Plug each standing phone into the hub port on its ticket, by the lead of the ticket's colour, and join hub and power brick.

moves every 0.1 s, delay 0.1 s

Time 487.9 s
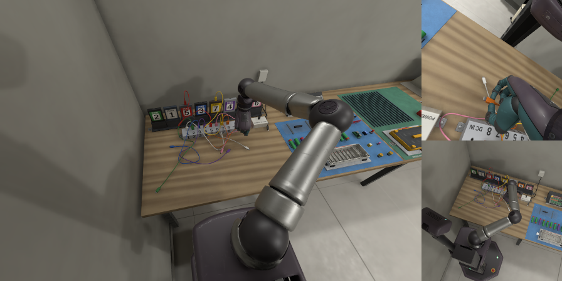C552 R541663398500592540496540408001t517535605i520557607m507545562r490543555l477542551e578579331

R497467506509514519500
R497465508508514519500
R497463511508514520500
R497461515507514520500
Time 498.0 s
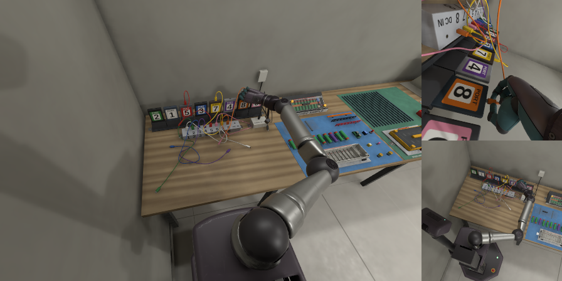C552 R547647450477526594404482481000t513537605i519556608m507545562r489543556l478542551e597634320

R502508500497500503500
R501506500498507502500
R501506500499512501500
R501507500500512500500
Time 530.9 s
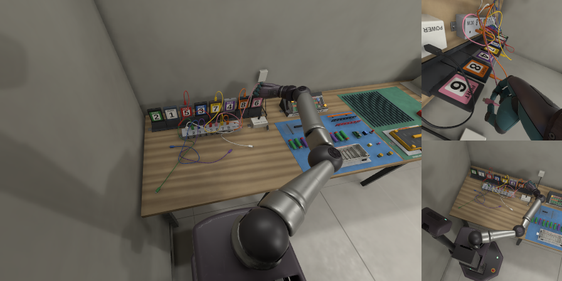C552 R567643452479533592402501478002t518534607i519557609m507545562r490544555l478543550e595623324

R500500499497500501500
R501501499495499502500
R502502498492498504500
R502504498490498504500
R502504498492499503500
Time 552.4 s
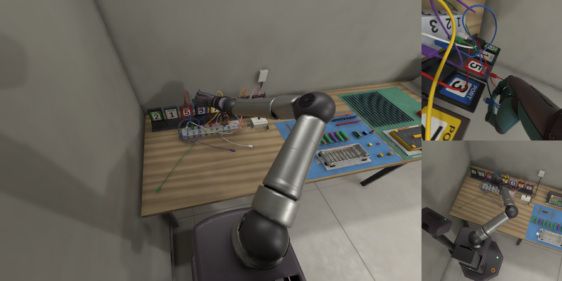C552 R485643437480530593402497480001t517534607i519556609m507545562r490544556l478542550e568577337

R500500498501500502500
R500500498501501505500
R501501498502503509500
R501502499502504511500
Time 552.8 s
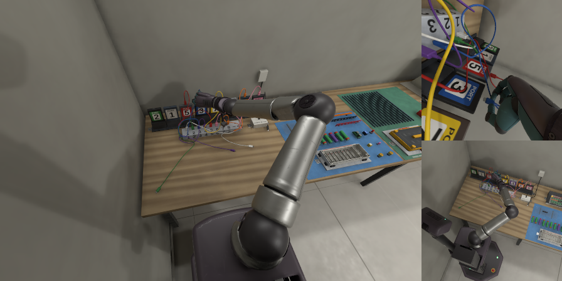C552 R485643437479529594402493481001t517534607i519556609m507545562r490544556l478542550e570580337

R501503499502503510500
R500504499
R501504499
R500503499
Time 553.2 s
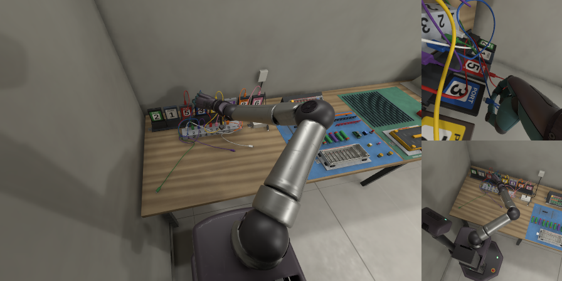C552 R485645437480526594403485483001t517534607i519556609m507545562r490544556l478542550e573585338

R500502499
hold
hold
R500501500t504516491i503486492r500499500l500499501
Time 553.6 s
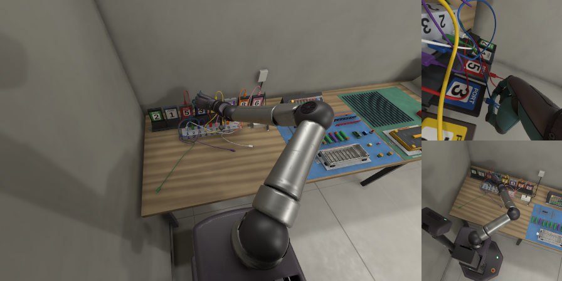C552 R485645437479525595403485483001t516534606i519556609m507545562r490544556l478542550e573586338

R500502501t504518489i503485490
R499502502t504520488i504483489
R499502503t504522486i504481487
Rt505523484i505479485
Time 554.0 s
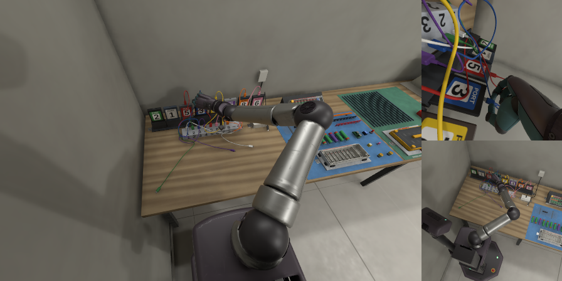C552 R485645437479525595403485483001t516535606i519556608m507545562r490543556l478541551e573586338

R501501500
hold
R501501498
hold
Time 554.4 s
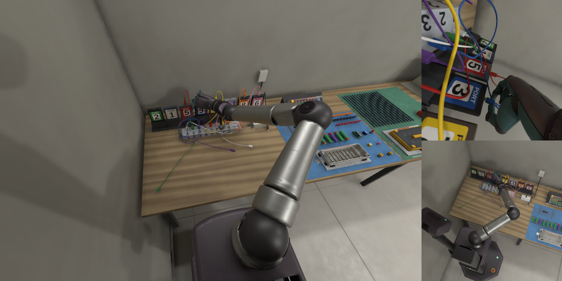C552 R485645438479525595403485483001t517535606i519555608m507545562r490543556l478541551e572586339

hold
hold
hold
R500502499502498500500e502506501
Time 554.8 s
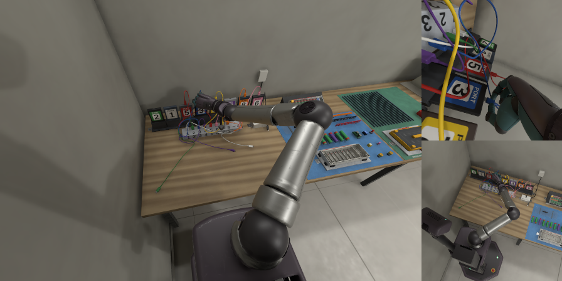C552 R485645438479525595403485483001t517535606i519556608m507545562r490543556l478541551e572586339

R500502498504496500500e502508502
R500503498505494499500
R500504497506495499500
R500504498505501499500
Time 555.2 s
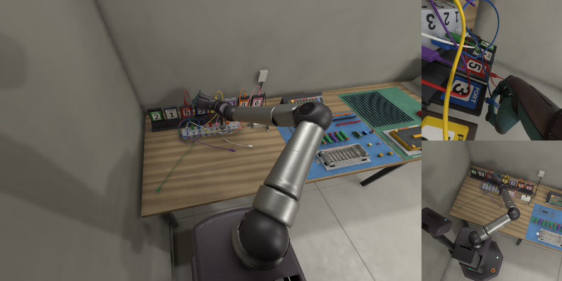C552 R485645437475521595404486478000t516535606i519556608m507545562r490543556l478541551e573588339

R500503498503508500500
R500503499501512500500
R500503498500512500500e506512500
R499504498500505499500t504523485i505478484
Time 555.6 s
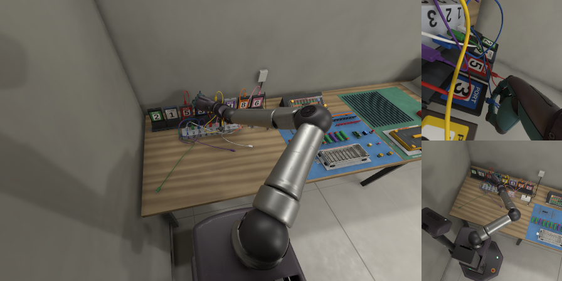C552 R485645438482518597402486485000t516535606i519556608m507545562r490543556l478541551e574590339

R500504498500498499500e509516499
R501505499500495499500e508514499
R501505500500495500500e505511500
R501505499e502505500
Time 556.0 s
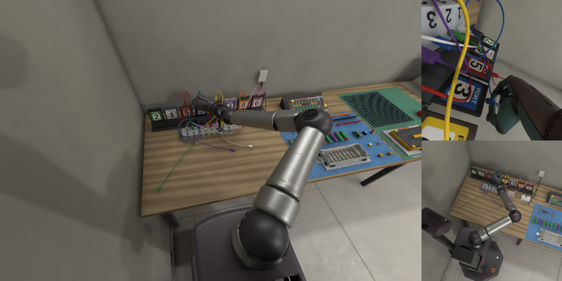C552 R485646437482518597402487485000t515535606i519556608m507545562r490543556l478541551e577594339

Re500504501
hold
hold
hold
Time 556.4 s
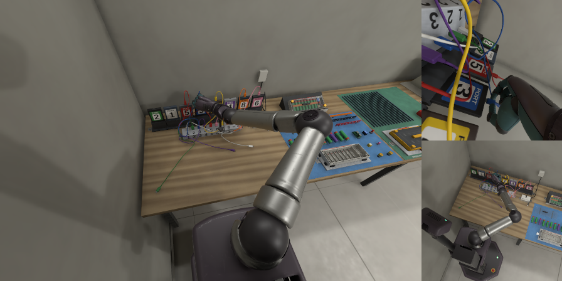C552 R485646437481518596402486483000t514535606i519556608m507545562r490543556l478541551e577595339

R501505500498500501500
R502506500497500503500
R502507500496500504500
R502508500496500504500
R502509500497500503500
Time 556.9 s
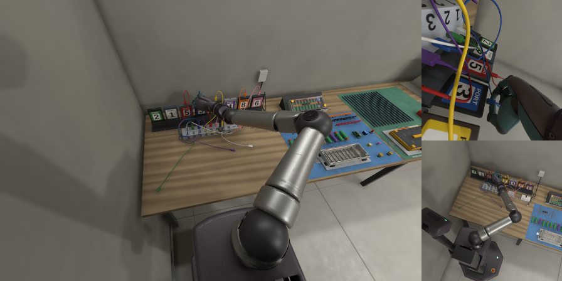C552 R485646438480520596403483483000t514536606i519556608m507545562r490543556l478541551e577595339

R501510500
R501508500
hold
hold
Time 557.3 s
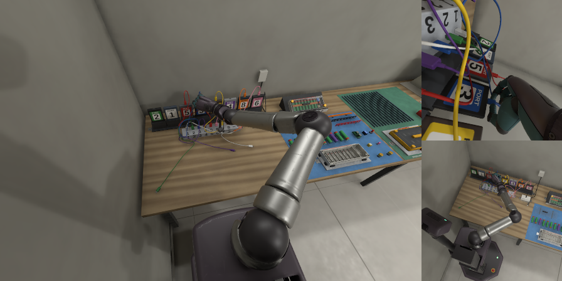C552 R485647438479521596403480484000t513536606i519556608m507545562r490543556l478541551e577596339

hold
R501508500
hold
hold
R501508500
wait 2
R501506500t508520487i505480486m500499501r500500501
R501505500t507510495i502491494m500499505r500498503l501498502
R501503500t505497500i499505498m500499508r500498505l501499505
R501502500t505492501i499510500m499501508r500498508l501499505
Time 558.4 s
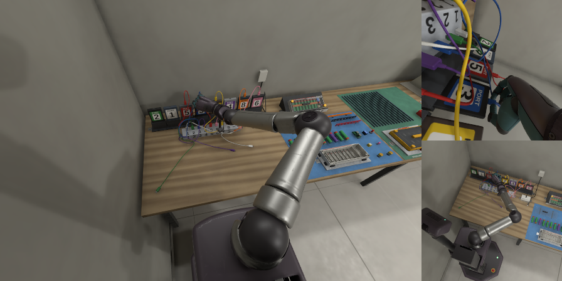C552 R485647438479521596403480484000t513536606i519556608m507544564r490542557l478541552e577596339

R501500498t504491501i498510500m499500506
R501497495t503491502i499508501m500499504r500500504l500500502
R503495490t503494501i499505500r500500502l500500502
R503493484i500500501e510496492
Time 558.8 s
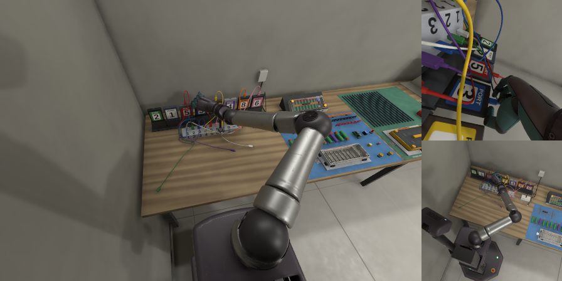C552 R486648437480522595403481484013t517527606i517567608m506544573r490540565l478540557e578596338

R505490475499500500500t502498500i500498500l500500502e515492487
R505486466497500500500t501500500
R504484457493501500500t499503500l501500501
R502484450489502500500
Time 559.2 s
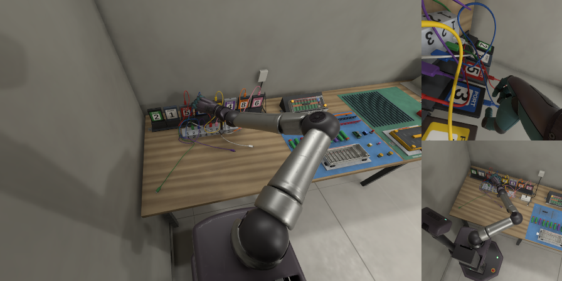C552 R487645431480523595403480484016t519524607i517567608m506543574r490540566l478540559e581593335

R498484445484503500500l501499500
R494487443480504500500
R490490443477504500500
R487495444475505500500
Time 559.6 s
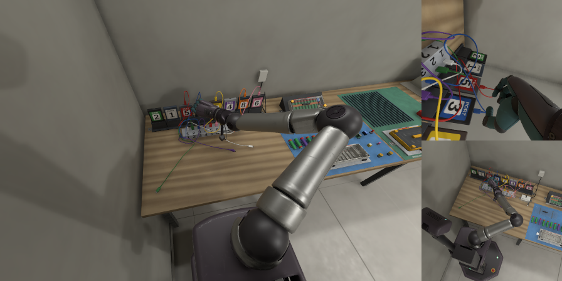C552 R486641415482536591403478490013t518527607i517567608m506543574r490540566l479539559e583579327

R484498446474505500500
R482502447474505500500
R479505449474504500500
R476508450474504500500
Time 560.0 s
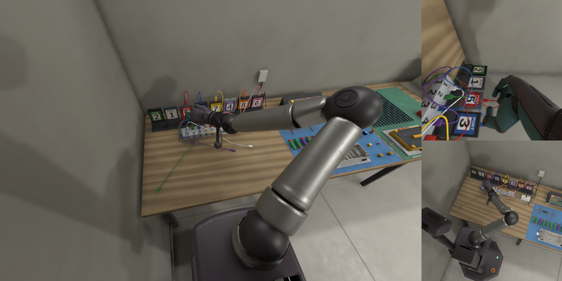C552 R482641398486559579403476501013t518527607i517567608m506543574r490540566l479539559e574560320

R474511451474504501500
R472514451474504501500
R471517452474505501500
R471518453474505500500
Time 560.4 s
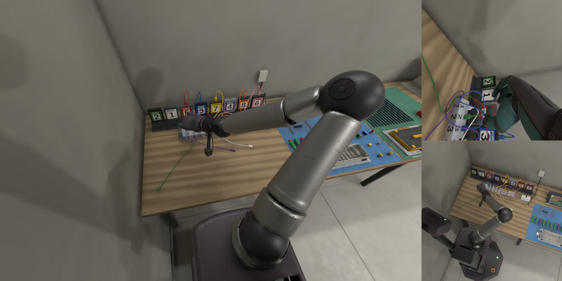C552 R474645382488579560403477512013t518527607i517567608m506543574r490540566l479539559e564550316

R471520453474505500500
R471520453474505500500
R471522453474505501500
R471523454474505501500
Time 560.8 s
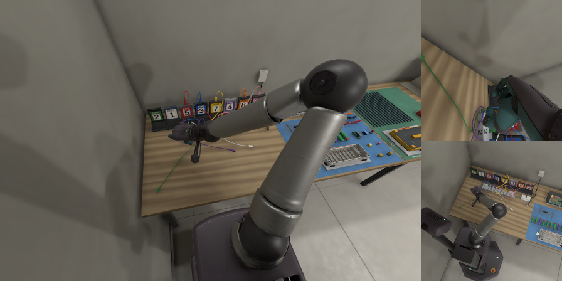C552 R464652367490593536405481523013t518527607i517567608m506543574r490540566l479539559e552545317

R471526455475505501500
R471528456475506501500
R472530457475506502500
R473532459475507502500
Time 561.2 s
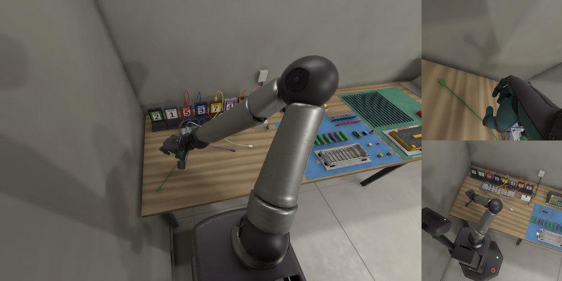C552 R454661350490599507407488534013t518527607i517567608m506543574r490540566l479539559e541548324

R474534462476507502500
R476534465478507502500
R478532469481506503500
R482528474484506503500
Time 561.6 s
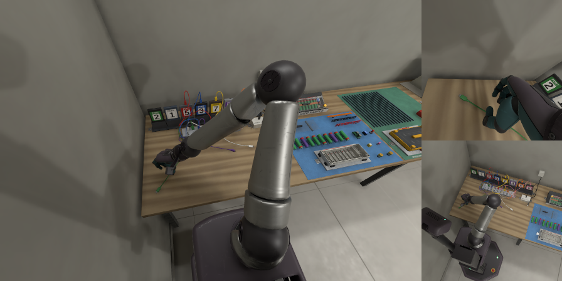C552 R446671339487598485410495542013t518527607i517567608m506543574r490540566l479539559e535554332

R487521481488504502500
R491515486492503501500
R495508492495502501500
hold
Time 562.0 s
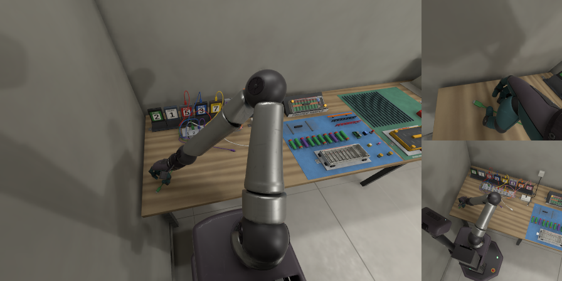C552 R441678332484594471412500547013t518527607i517567608m506543574r490540566l479539559e532563339

hold
hold
hold
hold
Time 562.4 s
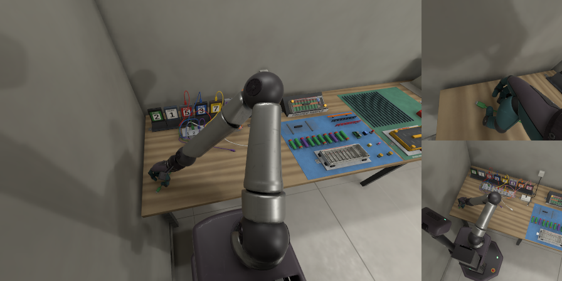C552 R440679331483594469413500548013t518527607i517567608m506543574r490540566l479539559e532565341

hold
R502500500
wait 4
R499503496501501500500
R498508493501502500500
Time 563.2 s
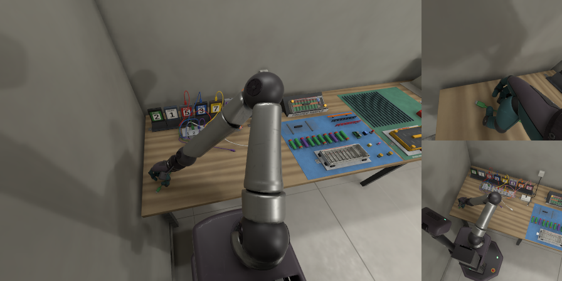C552 R440679331483594469413500548013t518527607i517567608m506543574r490540566l479539559e532565341

R495515489501504499500
R495521488501505499500e484517510
R495522489501505499500e486521512
R497520493e491521512
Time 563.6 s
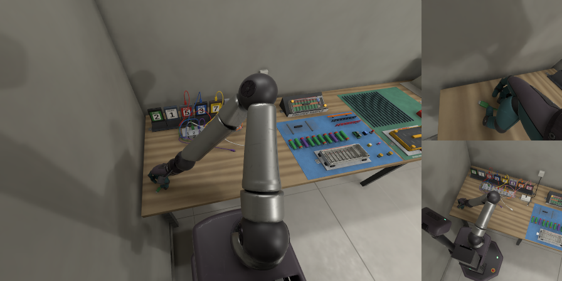C552 R439683329483594470414500551013t518527607i517567608m506543574r490540566l479539559e528568342

R499515496e494517509
R500511498e497512507
Re499507504
R501503499
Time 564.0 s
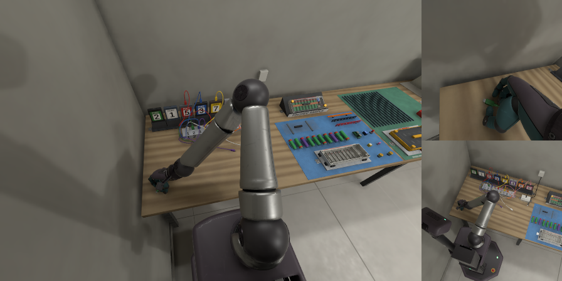C552 R438689327482594472416500554013t518527607i517567608m506543574r490540566l479539559e526573346

hold
Rt499500500
hold
Rt499500500
Rt500504500i501495500
hold
R501501500t500504500i501495500
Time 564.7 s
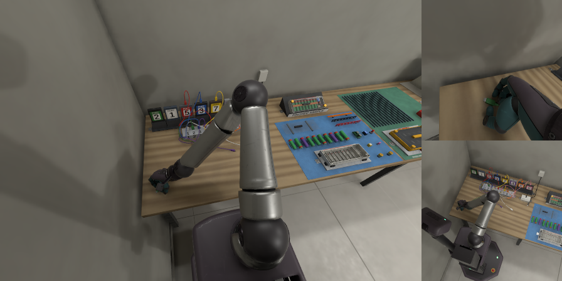C552 R438690327482594472416500554010t518529606i518564608m506543574r490540566l479539559e526574346

R501502500i500495500
Rt499502500i500495500
Rt499502500i500495500
Rt499503500i500496500
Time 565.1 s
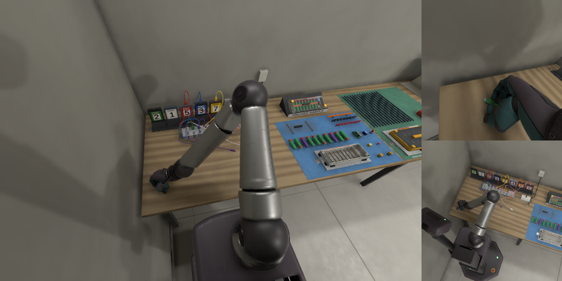C552 R438690327482594472416500554004t518532606i518559607m506543574r490540566l479539559e526574346

R501502499t500502499i501497499
Rt501511495i502490494m500500497r500501498l500501498
Rt502519489i504483488r500500497l500500497
Rt502520488i504481487m500500497r500500497l501500497
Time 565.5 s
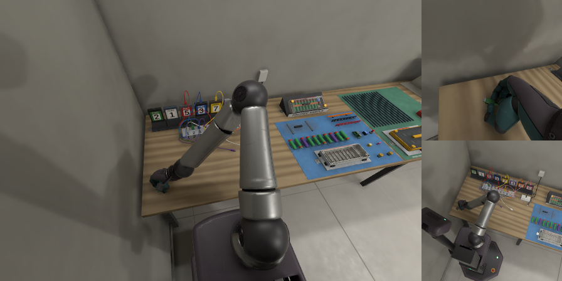C552 R438690327482594472416500554002t518534606i519557607m506543573r490540566l479539559e526574346

Rt502522487i505480486m500500497r500500497l501500498
Rm500500497r500500497l501501498
Rm500500497r500500497l500500498
Rm500500497r500500497l500500498
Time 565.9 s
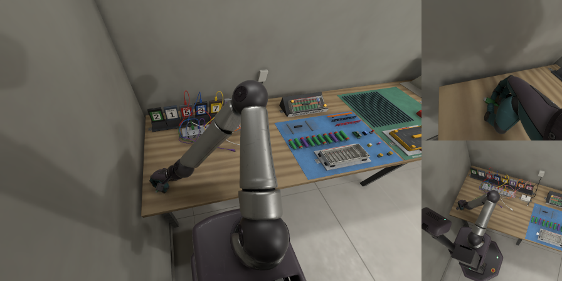C552 R438690327482594472416500554001t519534606i518557607m507543569r490540561l479540555e526574346

hold
Rm500500497r500501497l500501498
R501499499500500500500
hold
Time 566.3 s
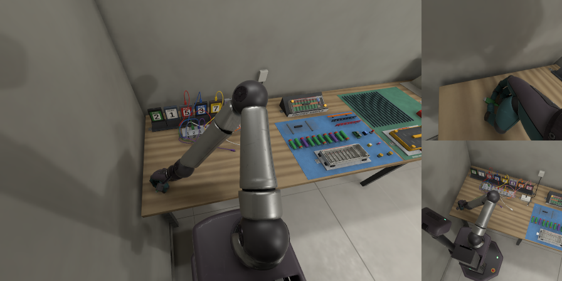C552 R438690327482594472416500554001t519534606i518557607m507543565r490541558l479540553e526574346

R501497499i505479486m500501498r499501499l500501499
R502491501
R502483503502499500500t501520487i504481486m500501499r500501499l500501499
R502473508506497499500t501516490i504484489m500501499r500501499l500501499
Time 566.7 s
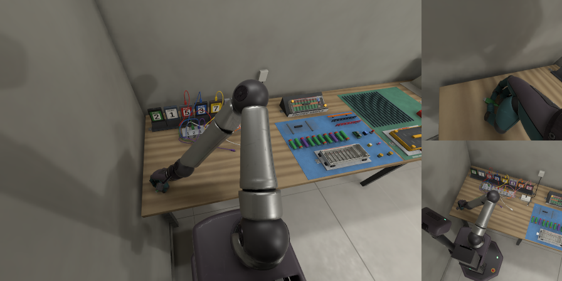C552 R438688328482594472415500553002t519534607i519557608m507545563r490542556l478542551e526572345

R502466514510495498500t500511493i502488492m500501498r500501498l500501499
R502460521514493498500t500510495i502490494m500501499r500501499
R502457526518492497500
R501456531520491497500m500500501
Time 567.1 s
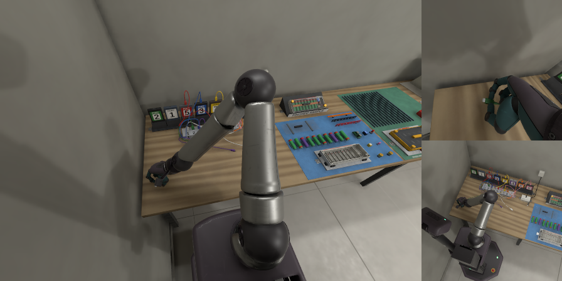C552 R438678333485597481413496549002t518534606i522557608m507546561r490543555l478543550e526562339

R500457534522490497500
R499458536523490497500
R497460537523490497500
R495461537523491497500
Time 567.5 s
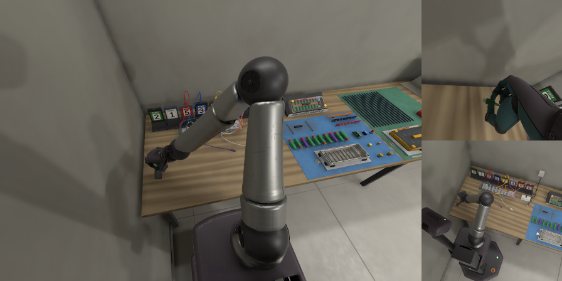C552 R439665344490599503408489538002t517534606i519557608m507546562r490543555l478543550e524549326

R494463538524491497500
R493464539524491497500
R492465539524491497500
R491466540524491497500
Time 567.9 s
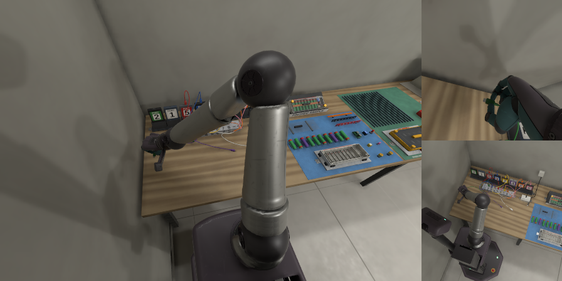C552 R437654357492596527404485525002t517534606i519557608m507546562r490543555l478543550e522542317

R490468540524491497500
R490469542524491497500
R490471542524491496500
R490474543523491496500t502511494i502489493l500499501
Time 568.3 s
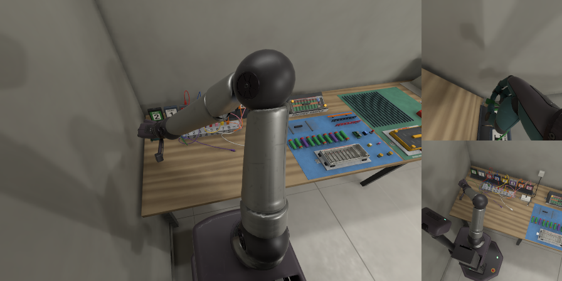C552 R433643373492585552402484510002t517534606i519557608m507546562r490543555l478543550e520540314

R490478543523491496500t502510495i502490493
R490481544523491496500
R491485546524491496500t502512493i503488492e495513519
R491489546524491495500t501512494l501500500e496517523
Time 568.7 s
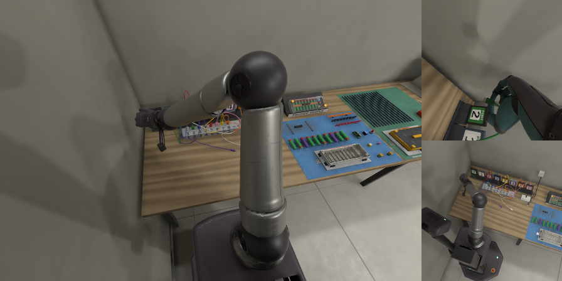C552 R430637386490572569401488498002t519534606i519557608m507546562r490543555l478542551e518541315

R491493548524491495500t500510495i502490494e496521528
R491498549523491495500t500512493i502488492e497526531
R492502550522491496500t500511494i502489493e498530534
R493506548520491497500t501513493i501487491
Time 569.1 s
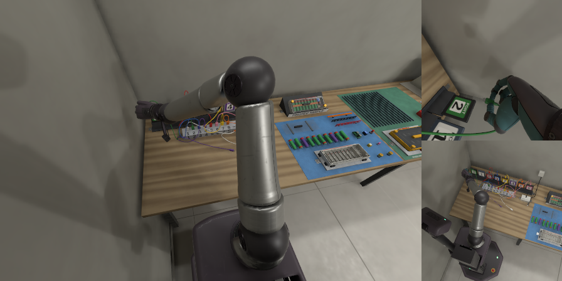C552 R427634402486554583401496486002t519534606i523556608m507546562r490543555l478542551e517547323

R494509545518492497500t502515492i499485490
R495514540514494498500t501513493i503487492
R497517536510496498500
R498518529t500510495i502490494
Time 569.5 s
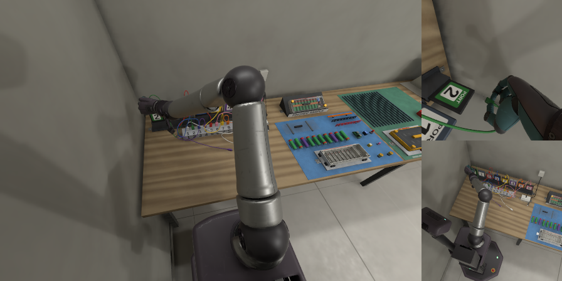C552 R424637416481538590402503478002t519534607i518557608m507546562r490543555l478542551e517557333

R499517523
R499513516
R500510511
hold
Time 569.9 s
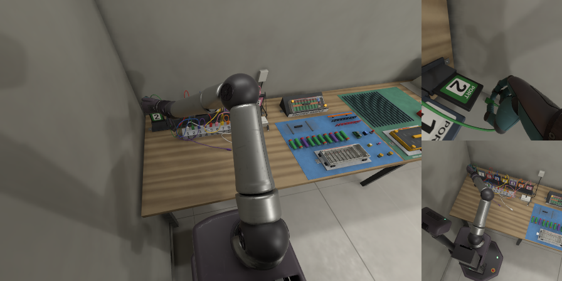C552 R424642424480536591403505477002t519534606i520557608m507546562r490543555l478542551e517566340

hold
hold
hold
hold
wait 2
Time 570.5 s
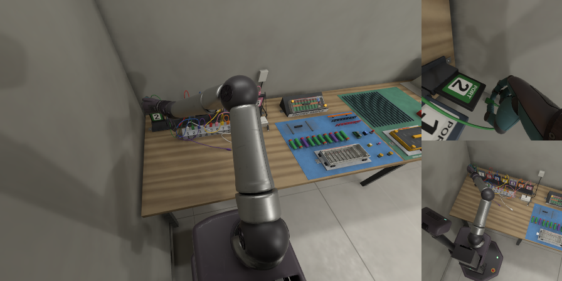C552 R424643425480536591403505477002t519534606i520557608m507546562r490543555l478542551e517568341

hold
R502500499501499504500
R502501498501498507500
R503503498502498508500
R502504498501498507500
